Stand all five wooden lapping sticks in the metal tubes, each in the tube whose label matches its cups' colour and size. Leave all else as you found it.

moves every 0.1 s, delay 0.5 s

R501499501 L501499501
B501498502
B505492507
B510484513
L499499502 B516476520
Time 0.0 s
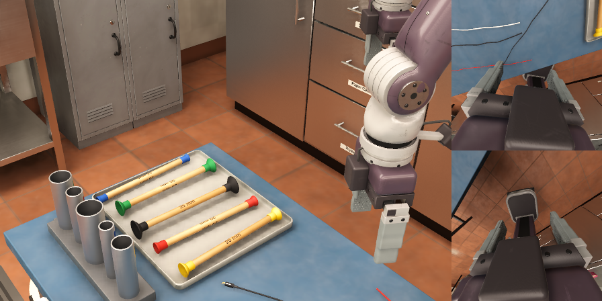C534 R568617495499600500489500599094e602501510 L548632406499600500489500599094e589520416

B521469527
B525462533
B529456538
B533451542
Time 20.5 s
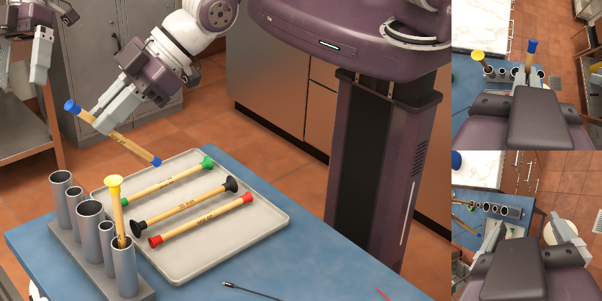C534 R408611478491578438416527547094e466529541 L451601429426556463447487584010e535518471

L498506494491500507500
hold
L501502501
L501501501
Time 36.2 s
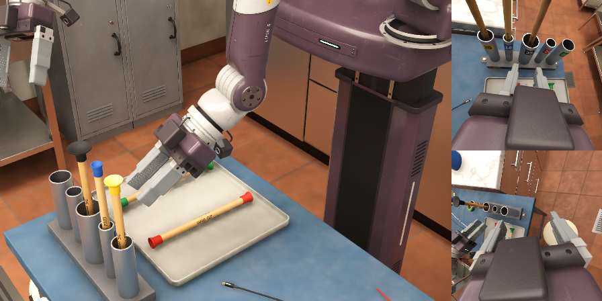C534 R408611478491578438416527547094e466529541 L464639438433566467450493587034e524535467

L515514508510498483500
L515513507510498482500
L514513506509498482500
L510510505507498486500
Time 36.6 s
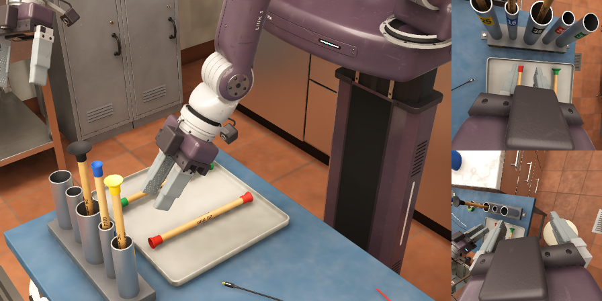C534 R408611478491578438416527547094e466529541 L470645441454586477446494584034e523534467

L507506504505499491500
L504502502503500496500
hold
L501500500500500500500
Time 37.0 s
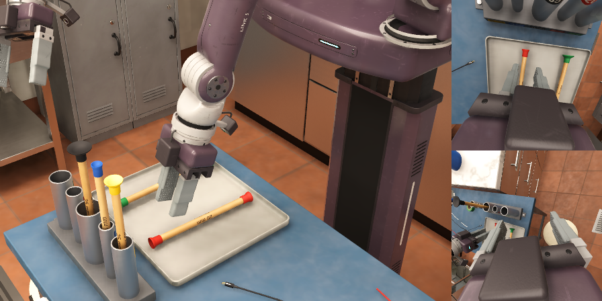C534 R408611478490578438416527547094e466529541 L475651444477597489442496582034e520537466

hold
hold
hold
hold
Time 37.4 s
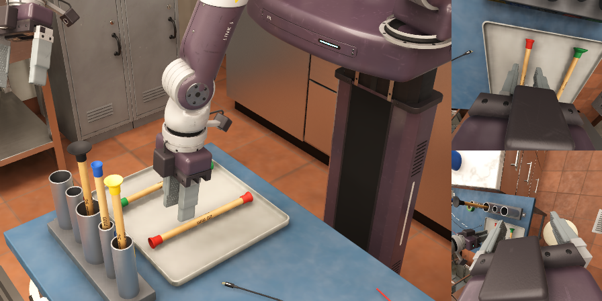C534 R408611478491578438416527547094e466529541 L478654445489599495441497581034e519539465

L503509501502500496500
L504519502504500492500
R501499500 L503524501504500492500
L502523500502500495500
L502516500501500498500
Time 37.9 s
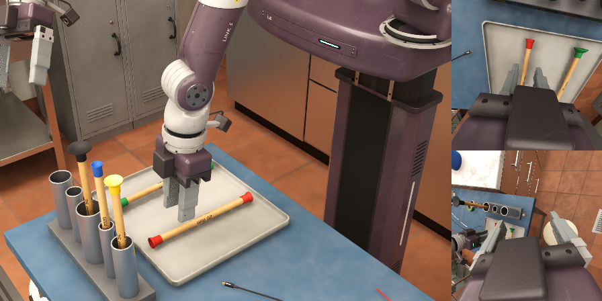C534 R408611478491578438416527547094e466529541 L477654445489599495441498581034e519540465

L501508501
L501503501
hold
hold
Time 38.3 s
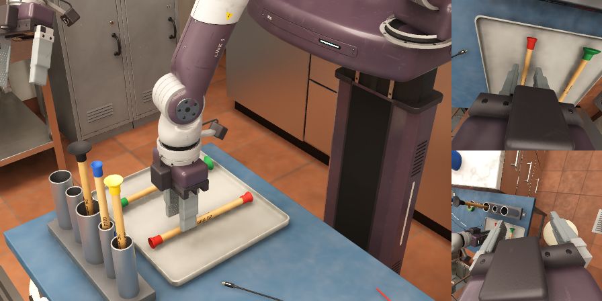C534 R408611478490578438416527547094e466529541 L478662445498600499441500581034e515549463

L501499500500500500466
hold
L501498500
hold
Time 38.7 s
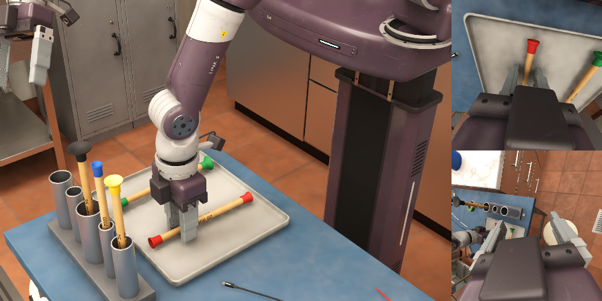C534 R408611478490578438416527547094e466528541 L478666445499600500441500581034e515552463

L501499500
hold
hold
hold
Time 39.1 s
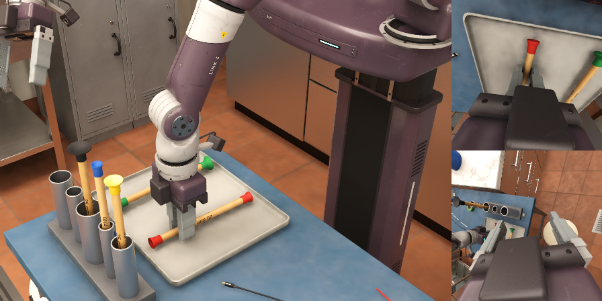C534 R408611478491578438416527547094e466529541 L478666445500600500441500581010e515552463

L500486500498500504500
L499473499496501508500
L498459500494502512500
L497451501493503515500
L495447501492503516500
L493449501491503516500
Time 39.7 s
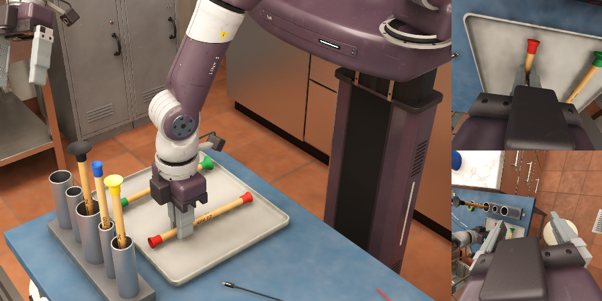C534 R408611478491578438416527547094e466529541 L478666445499600500441500581010e515550463

L488452499491504517500
L482453497491504517500
L476455496491504517500
L471456495491504517500
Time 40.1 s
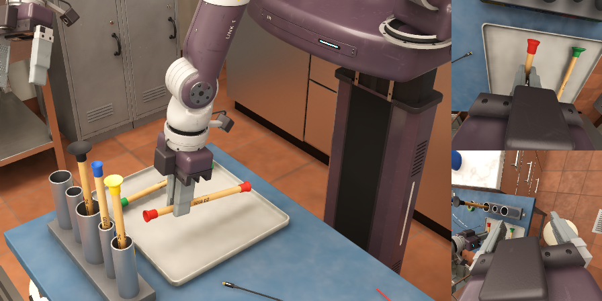C534 R408611478491578438416527547094e466529541 L477648445480597491444496583010e523531468

L468459494491503517500
L466460493491503517500
L465464492491503517500
L464466492490503517500
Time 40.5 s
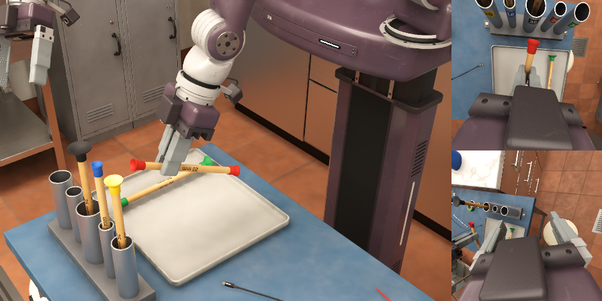C534 R408611478491578438416527547094e466529540 L471628444456588480449495586010e531519473

L465470492490503517500
L466473492490503518500
L469479492491503518500
L471484493491502518500
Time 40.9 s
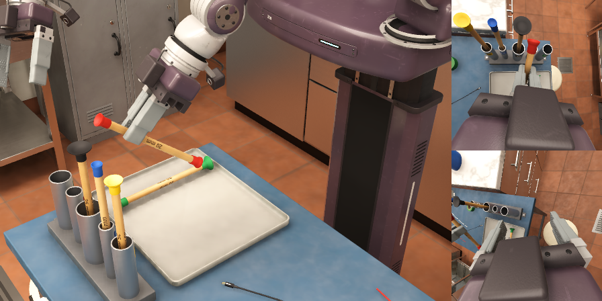C534 R408611478491578438416527547094e466529540 L457611442436572472455494589010e533516475

L475492493491501517500
L479498494491501517500
L487504496492501514500
L494506498495501509500
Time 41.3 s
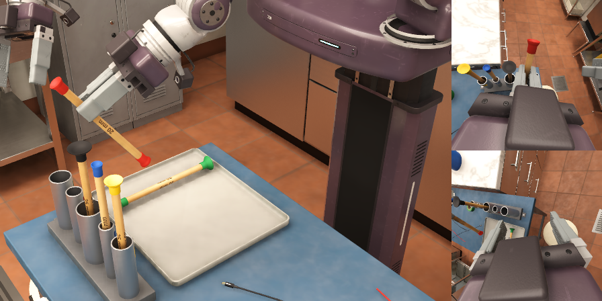C534 R408611478490578438416527547094e466529541 L442599438420550467460497591010e530520475

L499504499497500505500
L502502500499500502500
hold
hold
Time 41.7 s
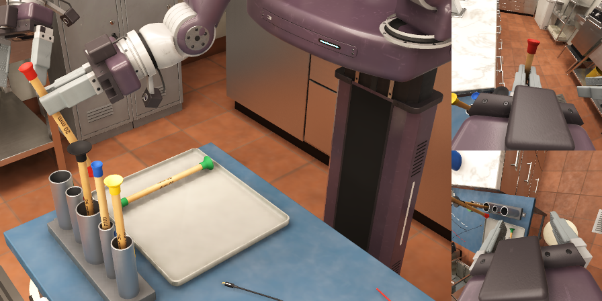C534 R408611478490578438416527547094e466529541 L431596436410525464462499593010e523530473

L501500500
hold
hold
hold
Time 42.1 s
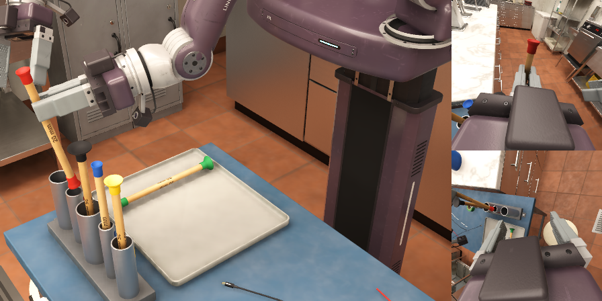C534 R408611478490578438416527547094e466529541 L430598435409518463463500593010e522533472

L501502499
L500505499
L499509499
L499511499
L500508500
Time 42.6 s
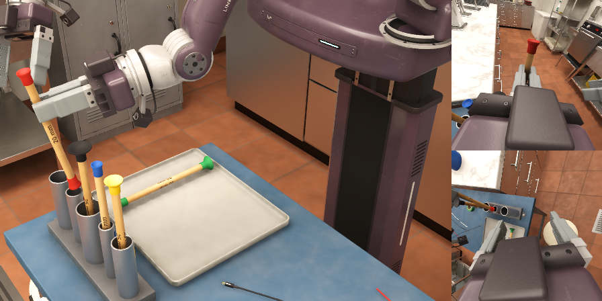C534 R408611478491578438416527547094e466529541 L430598435409518463463500593010e522533472

hold
hold
hold
L509507503498500506500
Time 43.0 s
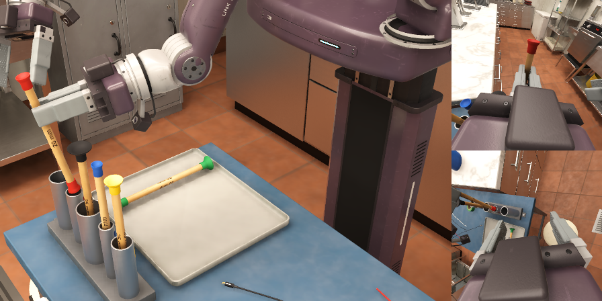C534 R408611478491578438416527547094e466529541 L429601435409518463463500593010e520536471

L516518506496500511500
L518531506495500512500
L514537505496500510500
L510538503497500507500
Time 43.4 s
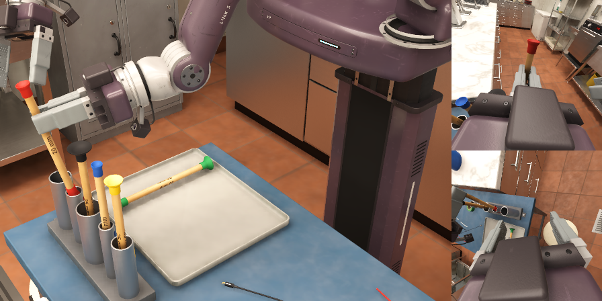C534 R408611478491578438416527547094e466529541 L429603435409518463463500593010e520537471

L506533502
L504523501
L503512501500500500517
L502504501
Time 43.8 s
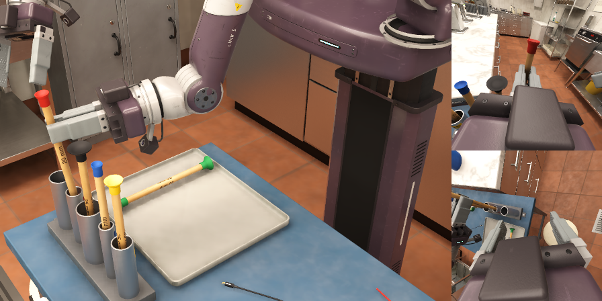C534 R408611478490578438416527547094e466529541 L434612437407505463463500593010e517551470

hold
hold
hold
hold
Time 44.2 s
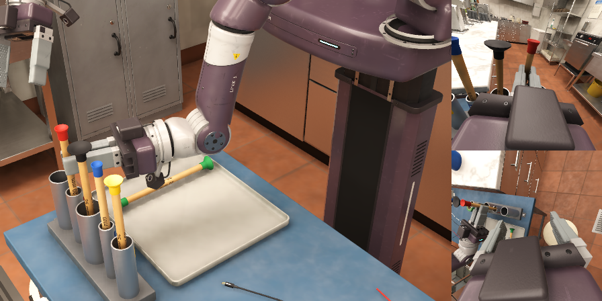C534 R408611478490578438416527547094e466528541 L436624437407500463463500593010e515562469

L512499504
L522499508
L519501510503500497500
L510503509506501494500
L506506509508501490500
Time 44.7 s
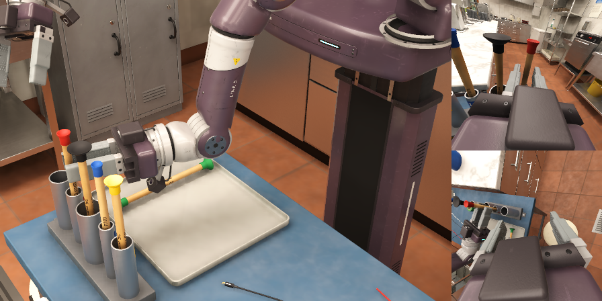C534 R408611478491578438416527547094e466529541 L436625438407500463463500593027e515562469

L507509511510501487500
L508510513512501485500
L509510514512500485507
L509510514512500484500
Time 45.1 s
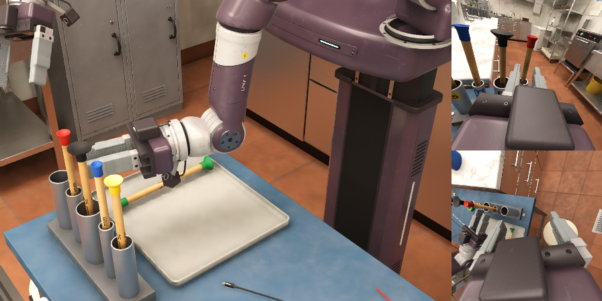C534 R408611478491578438416527547094e466529541 L442626441407506463463498593027e516558470

L508511513512500484500
L509512513511500484500
L509512513511499484500
L509511513511499484500
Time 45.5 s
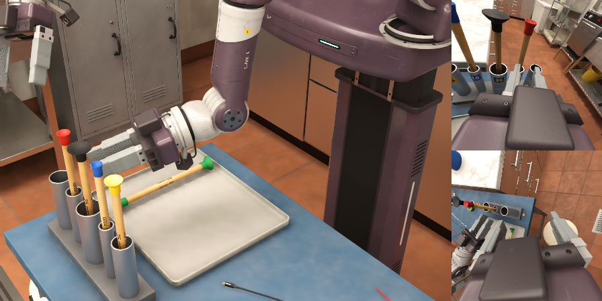C534 R408611478491578438416527547094e466529541 L445630446410529467463491592034e517548473

L510512514510499484500
L510512514509498484500
L509512513509498483500
L509512513509498483500
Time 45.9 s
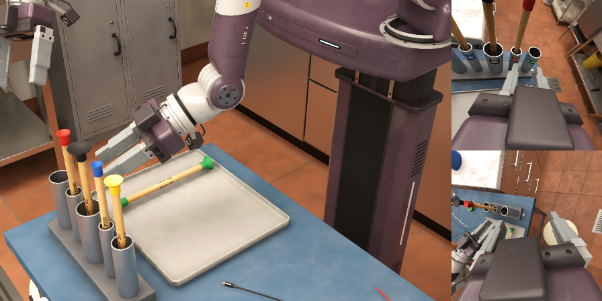C534 R408611478491578438416527547094e466529540 L448635451420553473459485590034e519541475

L510512513509498483500
L510512513509497483500
L509512513508497483500
L509512514507497483500
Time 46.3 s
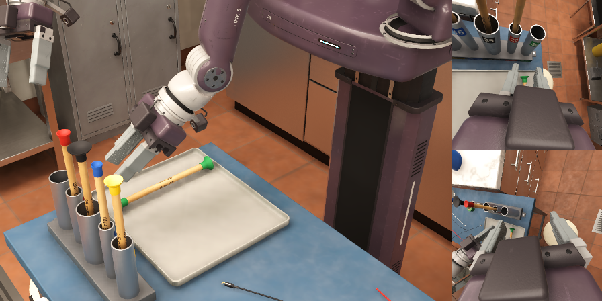C534 R408611478491578438416527547094e466529541 L451641457435574480453483587034e518537477

L510512514507497483500
L509512513506497482500
L508511512506497483500
L507508509504498487500
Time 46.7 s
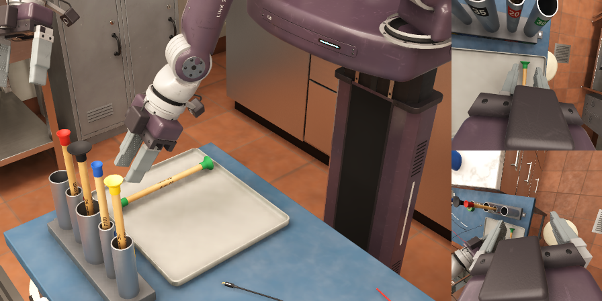C534 R408611478490578438416527547094e466529541 L455646462456589488446484583034e516537479

L505505506503498491500
hold
hold
L502499500
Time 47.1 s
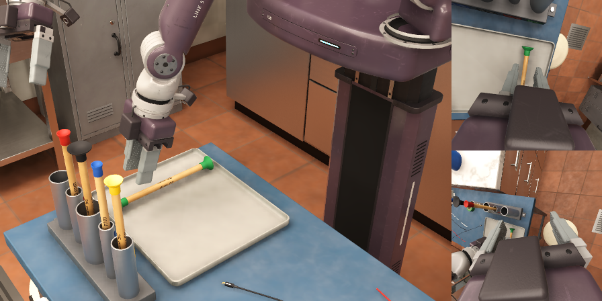C534 R408611478490578438416527547094e466529541 L458652467480598495439491579034e512542480

hold
L501501500500500499500
L502509500501500495500
L503518500502500491500
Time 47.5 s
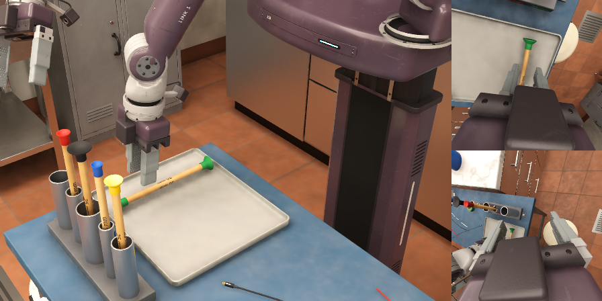C534 R408611478491578438416527547094e466529541 L459653469488599497437495578034e511544480

L504524500502500492500
L503524500501500495500
L502516500
L502508501
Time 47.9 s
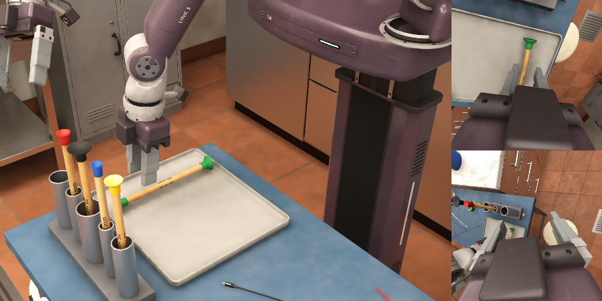C534 R408611478490578438416527547094e466529541 L459655469491600498437496577034e510546480

hold
L502501500
hold
L501499500500500500466
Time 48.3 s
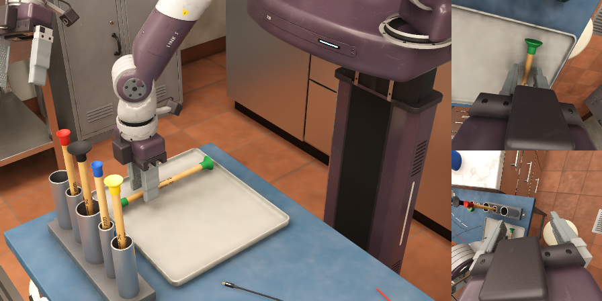C534 R408611478491578438416527547094e466529541 L460664469500600500437500577034e507557480

hold
L501499500
hold
hold
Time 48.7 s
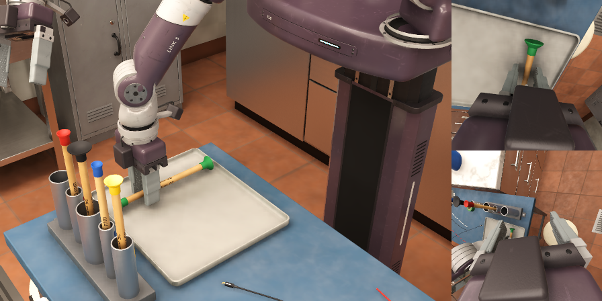C534 R408611478491578438416527547094e466529541 L460665469499600499437500577034e507557480

hold
hold
hold
hold
L501499499
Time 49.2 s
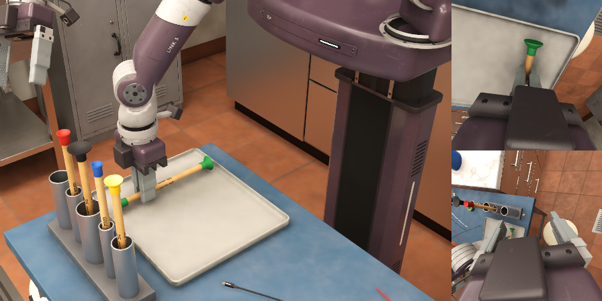C534 R408611478491578438416527547094e466529541 L460665469499600499437500577010e507557480

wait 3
L499488499499502504500
L496476498498503508500
L492463496497504513500
L489456494496504515500
L486452492496504516500
L485453490495504517500
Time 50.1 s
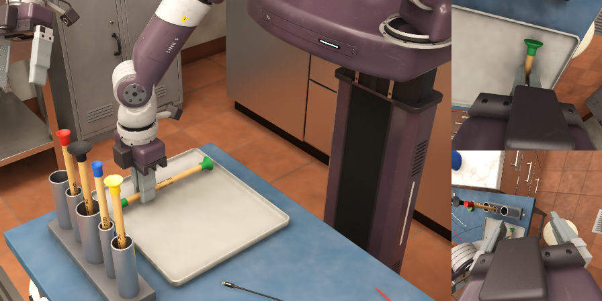C534 R408611478491578438416527547094e466529541 L459664469497600499438499578010e507556480

L484455488494504517500
L483456488494504516500
L482458488493504516500
L481459487493504517500
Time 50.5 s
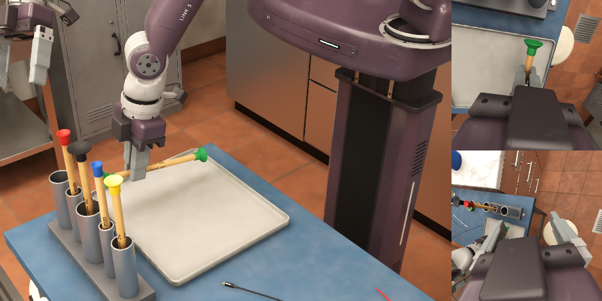C534 R408611478491578438416527547094e466529541 L455647467477597494443491582010e513539480

L481461487492503517500
L481462486492503517500
L482465486492503516500
L481466486491503516500
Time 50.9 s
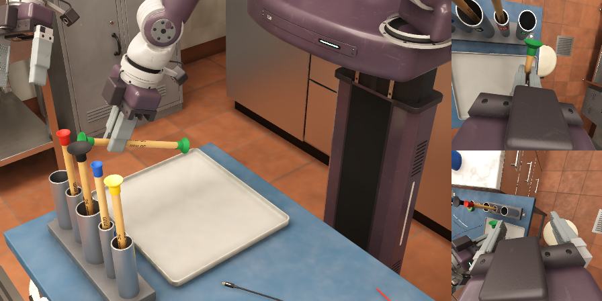C534 R408611478491578438416527547094e466529541 L447629462454588488451486586010e520528480

L482468486491502516500
L483471487490502517500
L483475488490502517500
L484478488490502516500
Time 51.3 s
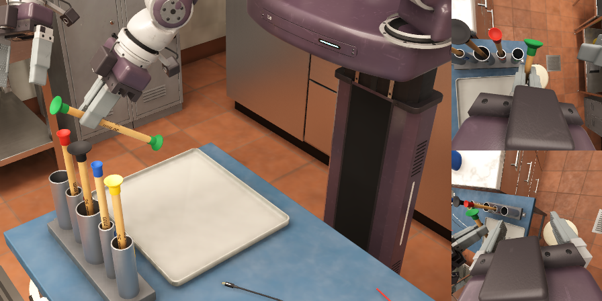C534 R408611478491578438416527547094e466529541 L439613456434573482459485590010e524522480

L486483489490501516500
L488488490490501516500
L490494492489501516500
L492499494489501515500
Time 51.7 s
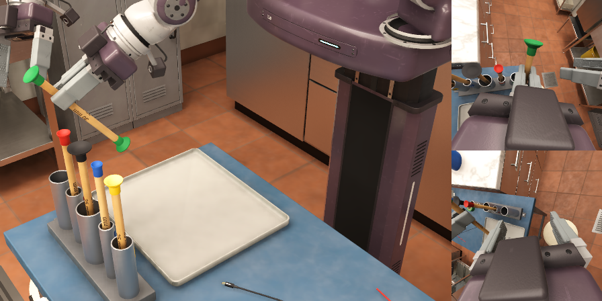C534 R408611478491578438416527547094e466529541 L431601451419553476465489593010e525522479

L495503496492501512500
L498505498495501508500
L500504500497500504500
L501502501499500502500
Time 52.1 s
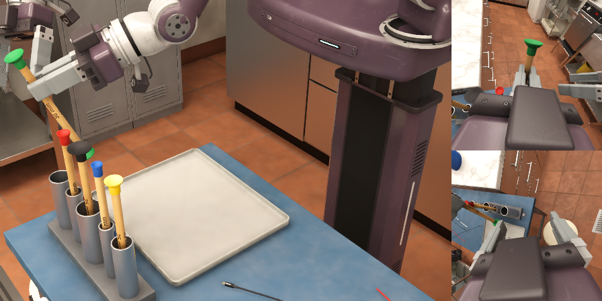C534 R408611478490578438416527547094e466529541 L425596446409530471468496595010e522528477

hold
hold
hold
L501502500
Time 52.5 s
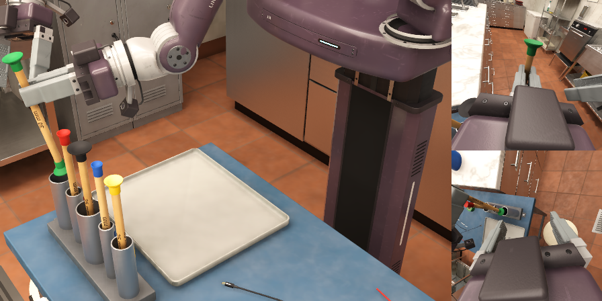C534 R408611478491578438416527547094e466529541 L423598445406516470470500595010e519535476

L500504501
L499508501
L499510500
L500507500
hold
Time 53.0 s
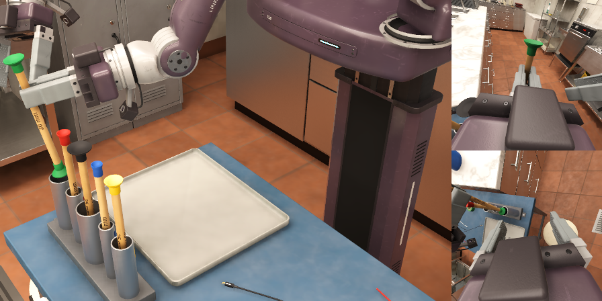C534 R408611478491578438416527547094e466529541 L423598446406515470470500595010e519536476

L502500500
L502499500
L503500500500500501500
L508507502498500505500
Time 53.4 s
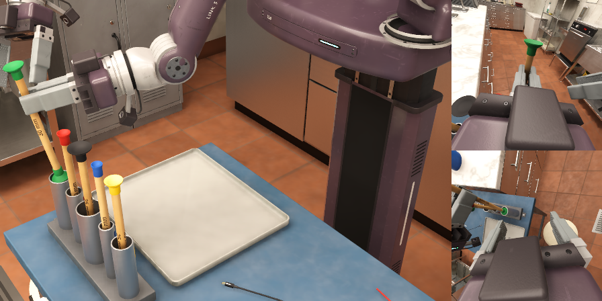C534 R408611478491578438416527547094e466529541 L422602446406515470470500595010e517539476

L514518504497500509500
L515530505497500511500
L513538504497500509500
L509539502498500506500
L506533501
